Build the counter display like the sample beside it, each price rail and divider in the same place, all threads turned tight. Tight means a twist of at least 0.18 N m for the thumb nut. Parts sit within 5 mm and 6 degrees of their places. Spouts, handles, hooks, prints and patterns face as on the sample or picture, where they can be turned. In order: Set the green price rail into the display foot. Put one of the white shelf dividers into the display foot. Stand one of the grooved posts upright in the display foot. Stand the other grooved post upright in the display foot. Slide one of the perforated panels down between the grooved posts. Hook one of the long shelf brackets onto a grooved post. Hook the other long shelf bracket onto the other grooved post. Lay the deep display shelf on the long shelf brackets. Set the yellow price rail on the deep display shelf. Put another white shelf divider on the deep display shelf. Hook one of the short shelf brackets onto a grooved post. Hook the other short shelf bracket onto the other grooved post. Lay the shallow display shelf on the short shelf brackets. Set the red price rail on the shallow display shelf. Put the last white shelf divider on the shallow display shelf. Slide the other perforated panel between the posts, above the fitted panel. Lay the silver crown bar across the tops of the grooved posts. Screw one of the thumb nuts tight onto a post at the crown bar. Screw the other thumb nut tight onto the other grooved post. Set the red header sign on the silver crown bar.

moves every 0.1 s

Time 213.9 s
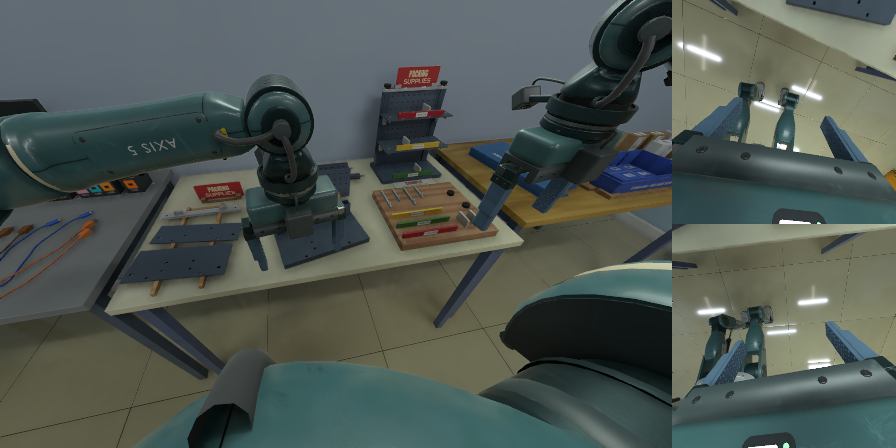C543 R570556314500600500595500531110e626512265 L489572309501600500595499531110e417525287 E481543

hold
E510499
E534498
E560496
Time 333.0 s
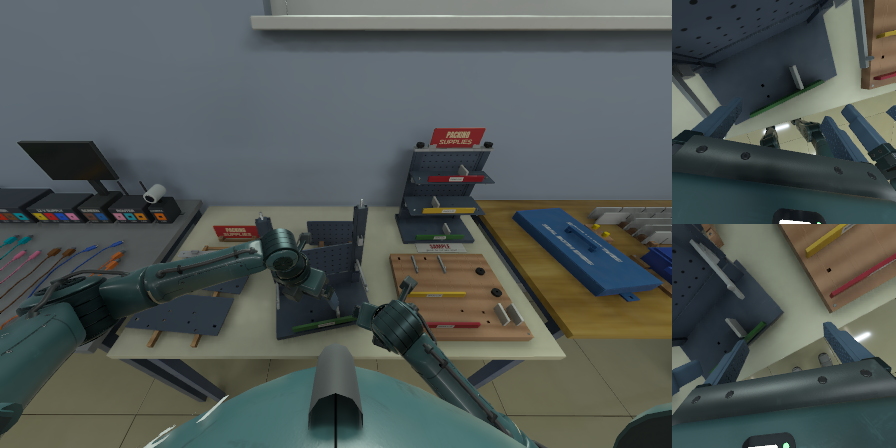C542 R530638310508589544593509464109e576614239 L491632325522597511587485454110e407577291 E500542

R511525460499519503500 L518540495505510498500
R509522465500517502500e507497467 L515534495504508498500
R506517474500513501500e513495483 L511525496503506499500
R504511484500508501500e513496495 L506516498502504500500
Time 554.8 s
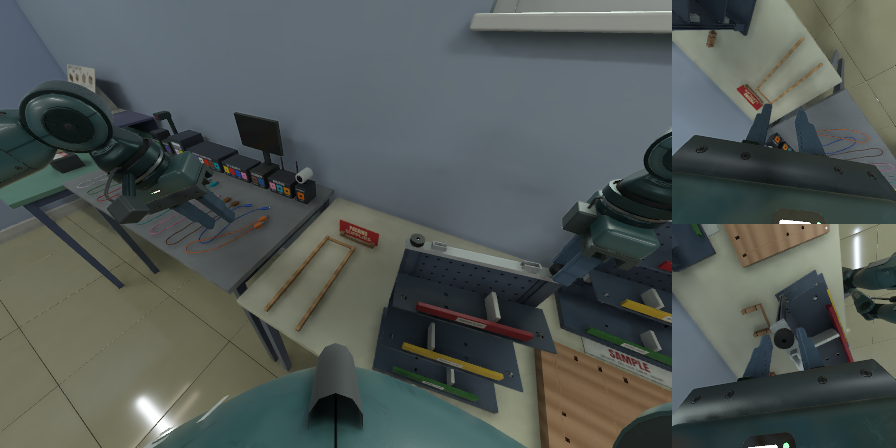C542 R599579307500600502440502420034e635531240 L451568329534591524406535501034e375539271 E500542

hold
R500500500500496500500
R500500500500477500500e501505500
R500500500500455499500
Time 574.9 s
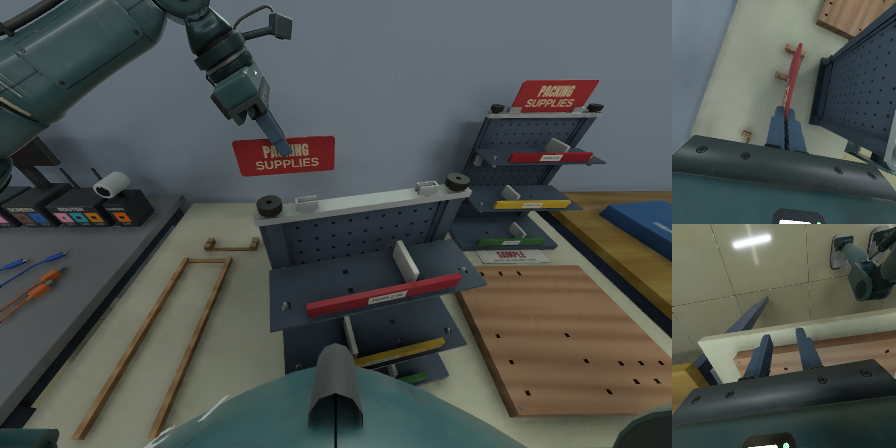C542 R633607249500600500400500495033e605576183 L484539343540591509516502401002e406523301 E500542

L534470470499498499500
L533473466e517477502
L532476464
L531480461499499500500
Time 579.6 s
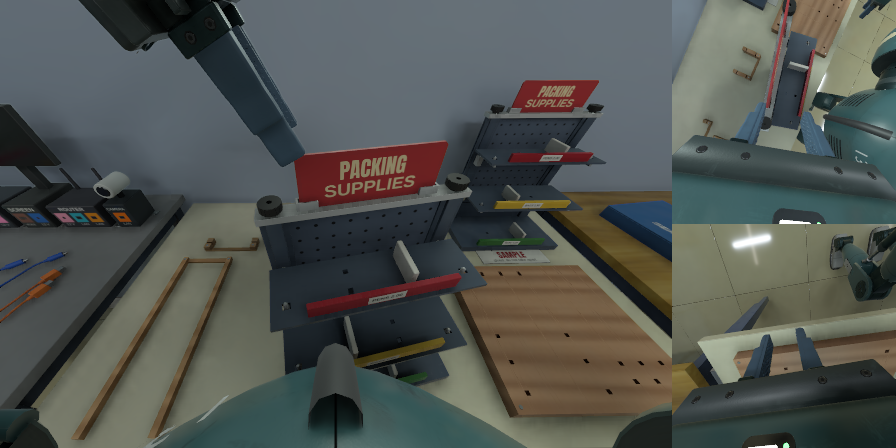C542 R633607249500600500400500495033e605576183 L491517294542590510520501402054e403506293 E500542

L464499477499500501540
L473499483499500500540
L482499489500500500538
L492500494
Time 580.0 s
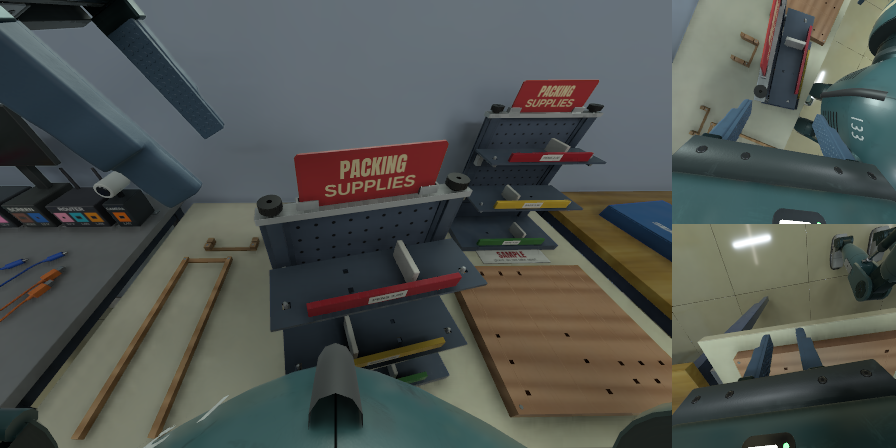C542 R633607249500600500400500495033e605576184 L478516287542590510521501402090e394509286 E500542

L498500498
hold
hold
hold
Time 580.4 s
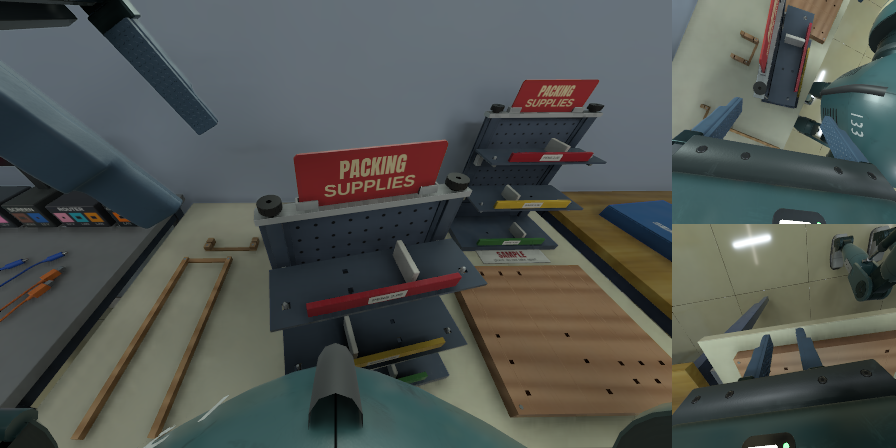C542 R633607249500600500400500495033e605576183 L478516286541591510520501402110e393509286 E500542

hold
hold
hold
hold
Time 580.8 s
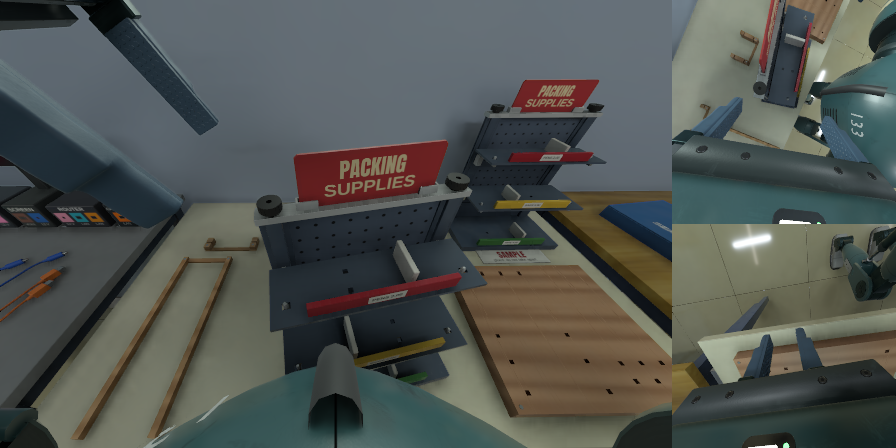C542 R633607249500600500400500495033e605576183 L478516286541591510520501402110e393509286 E500542

hold
hold
hold
hold
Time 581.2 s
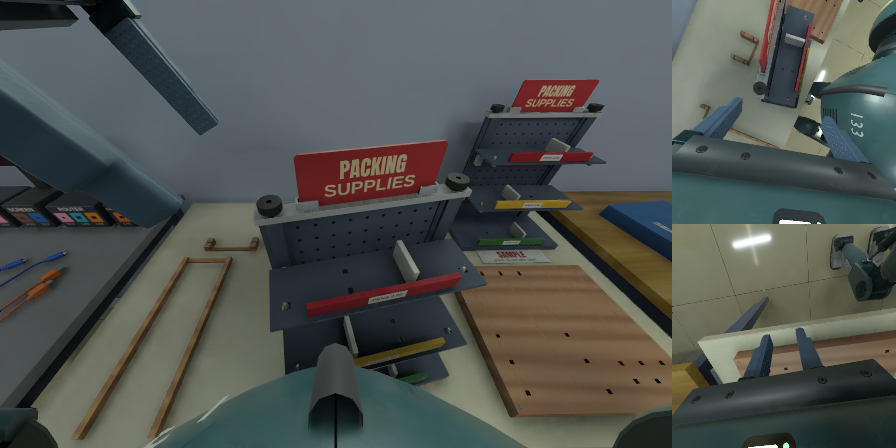C542 R633607249500600500400500495033e605576184 L478516286541591510520501402110e393509286 E500542

done
